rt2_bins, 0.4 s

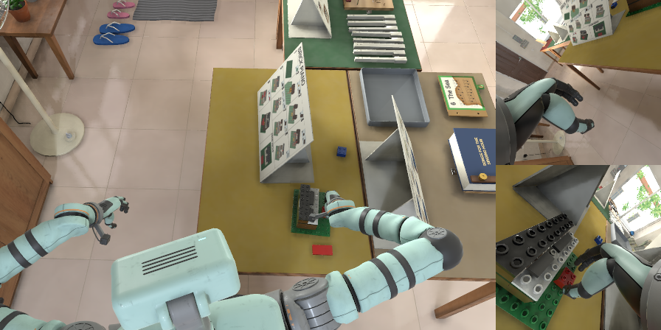R 408 -436 829, 0 0 -100, 95 -33 0, 41, tips 12 12 105, 17 67 106, 4 64 104. L 447 201 959, 0 0 -100, -82 57 0, 39, tips 12 -13 104, 18 -65 105, 3 -65 105. Base. Camera -76 -69 2014, 50 -10 -86, -20 -98 0

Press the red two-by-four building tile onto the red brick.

0 128 128 128 128 128 128 62 128 113 126 126 141 127 129 111 99 128 128 128 128 128 128 131 128 128 128 128 128 128 128 128 128 128 128 128
